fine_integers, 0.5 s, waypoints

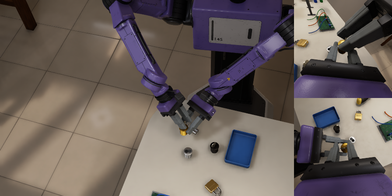R 524 -135 141, 30 55 -78, 92 -38 9, 27. L 524 -134 104, 77 -52 -38, -58 -82 -4, 33. Camera 1318 47 1509, -53 -21 -82, -21 97 -11
52360,-13505,14120,-22300,-15477,-8581,2709,52356,-13414,10442,22582,-7538,15450,3335

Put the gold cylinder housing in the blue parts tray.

51611,-14488,16528,-22307,-15467,-8574,2683,51824,-13481,10556,22513,-7280,15500,2728
